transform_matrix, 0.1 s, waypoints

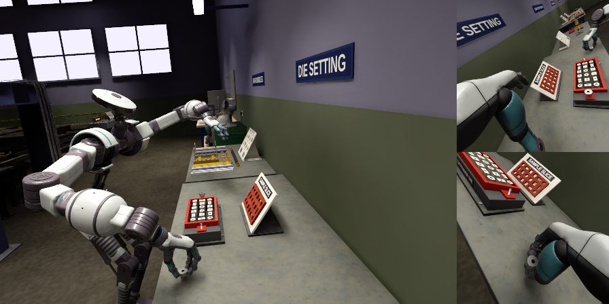R 691 -680 889, 0 0 -100, 75 66 0, 24, tips 22 35 153, 34 80 155, 9 79 154. L 656 149 1186, 15 -13 -98, -75 63 -19, 119, tips 21 37 138, 30 -152 138, 5 -152 139. Base. Camera 1044 -1515 1497, -18 96 -22, 98 17 -8
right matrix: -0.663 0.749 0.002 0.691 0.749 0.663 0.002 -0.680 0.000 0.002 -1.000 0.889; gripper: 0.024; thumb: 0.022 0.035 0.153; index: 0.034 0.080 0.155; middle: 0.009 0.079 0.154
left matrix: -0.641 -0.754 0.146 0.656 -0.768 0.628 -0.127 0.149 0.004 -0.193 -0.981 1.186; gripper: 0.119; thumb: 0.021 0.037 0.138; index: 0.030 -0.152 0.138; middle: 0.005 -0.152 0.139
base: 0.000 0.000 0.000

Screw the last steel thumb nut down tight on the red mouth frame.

right matrix: -0.657 0.754 0.006 0.689 0.754 0.657 0.003 -0.670 -0.002 0.006 -1.000 0.918; gripper: 0.009; thumb: 0.023 0.046 0.151; index: 0.033 0.076 0.153; middle: 0.009 0.073 0.152
left matrix: -0.639 -0.755 0.146 0.657 -0.769 0.626 -0.127 0.149 0.004 -0.193 -0.981 1.187
base: 0.000 0.001 0.000
